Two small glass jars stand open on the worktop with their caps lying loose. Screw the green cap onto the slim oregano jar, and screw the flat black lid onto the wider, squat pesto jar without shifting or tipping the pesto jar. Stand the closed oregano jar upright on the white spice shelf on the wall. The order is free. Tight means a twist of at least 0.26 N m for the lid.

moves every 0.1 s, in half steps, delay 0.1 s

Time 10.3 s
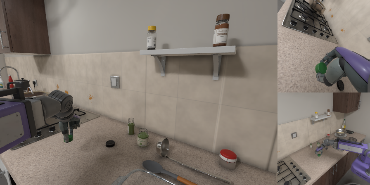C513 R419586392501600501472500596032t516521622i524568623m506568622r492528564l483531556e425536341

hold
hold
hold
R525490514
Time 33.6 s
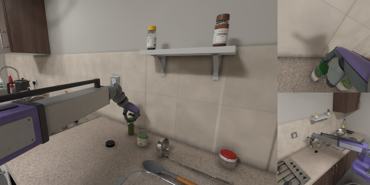C513 R489586443491598520592501538028t502525619i524566623m508570622r492529564l483531557e460538395

hold
Rt513536486m497480493
hold
R501508498t507519495i499489498m499490497r500500499l501500500
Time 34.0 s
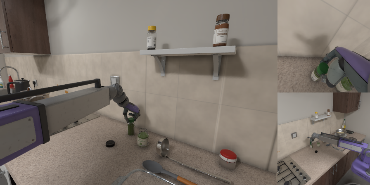C513 R489586443490597520592501539029t502525619i523566623m506570623r492529564l483531557e461538395

R501504496t501500500i501500500m501500500r500500501l500500501
R502502494t500499500i500501500m501500500r499500500l500500501
R500500494m501500500r500500499l500500501
R500498494t501500500i499500500m501501500r500500499l500500499
Rt501500500i500501500
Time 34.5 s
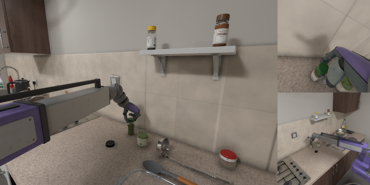C513 R489586442490597520592501539033t502522620i524568623m508572623r492529565l483531557e460538394

R501498496502508501500t501496500i500505500m500505500r500500501l500500501
R501500496506522500500t507492501i499511499m499509499r499501505l500499505
R500502494513538499500t510490502i499513500m499511500r499501506l500501509
R498504491524550503500t509491502i500512500m499511500l500501506
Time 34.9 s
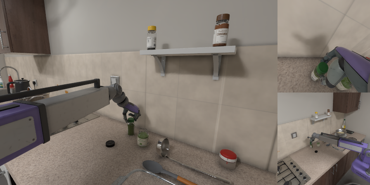C513 R489586442492597523595501530045t506517620i524576623m508579623r492529568l482530559e458539395

R496508491532554505500t506493501i500508500m499508500r500500505l501500506
R496514491537554502500t503496501m499503500r500500505l501500505
R496518491540556499500m499500500l500500505
R496520491541556495500t501500500r500501503
